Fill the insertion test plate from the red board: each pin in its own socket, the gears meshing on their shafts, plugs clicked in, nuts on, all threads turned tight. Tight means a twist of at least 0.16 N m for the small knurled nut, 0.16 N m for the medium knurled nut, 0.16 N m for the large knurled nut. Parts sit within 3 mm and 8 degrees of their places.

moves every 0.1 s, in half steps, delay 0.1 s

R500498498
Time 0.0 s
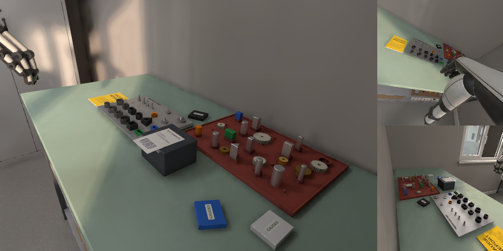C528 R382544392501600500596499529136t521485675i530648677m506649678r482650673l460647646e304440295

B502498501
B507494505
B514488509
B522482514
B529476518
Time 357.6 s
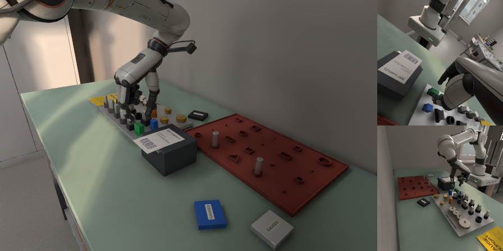C528 R469573409500600501420500440021t521537676i521596678m509562605r486557593l470555585e444494343

R535476478498488500500
R521490485498478500500
R511496491498470500500
R506498492498466498500
R506500492500464498500
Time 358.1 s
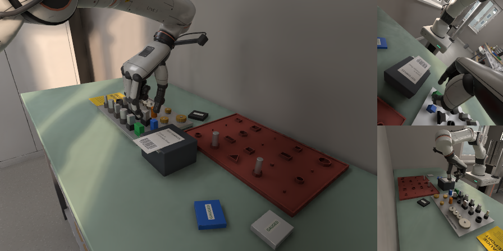C528 R475569406499600501434500425021t521536676i521596678m509562605r486557593l470555585e444495344

R506498492500462500500
R508498492498462500500
R508498492498464498500
R509500490498464498500
R511498489500464498500
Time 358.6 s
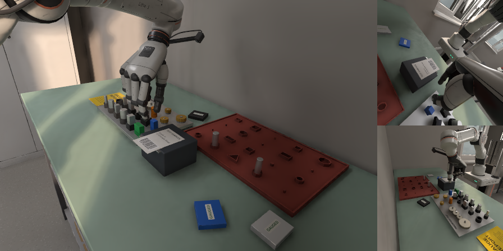C528 R478569405499600501461500408021t521536676i521596678m509562605r486557593l470555585e442495345

R513498489500466500500
R515496489500466500500
R517498489498464498500
R517498489500464498500
R519498487500466498500
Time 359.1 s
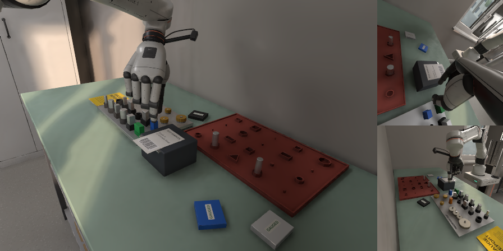C528 R482569402499600500493500400021t521536676i521596678m509562605r486557593l470555585e438490343

R521498485500466498500
R521498485500464500500
R521496485500464500500
R523498485500464498500
R521498487500464498500
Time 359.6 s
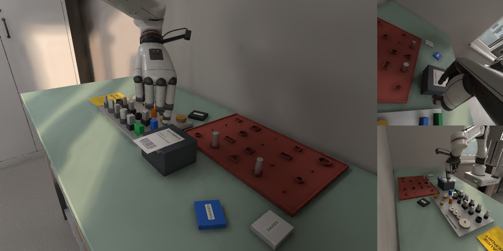C528 R488569399499600500530500405021t521536676i521596678m509562605r486557593l470555585e434481337

R521496487500464498500
R521496485500464498500
R521498485500466498500
R521498485502466498500
R521496485502464498500
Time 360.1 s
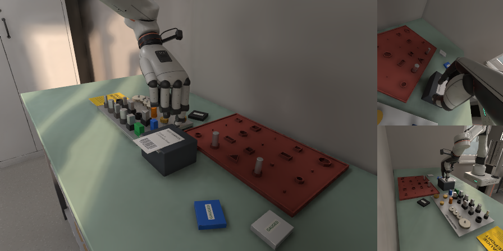C528 R494570396499600499558500418021t521536676i521596678m509562605r486557593l470555585e432475331

R521496485500464498500
R523496485500464500500
R523498485502466500500
R523496483502466498500
R521496485502464498500
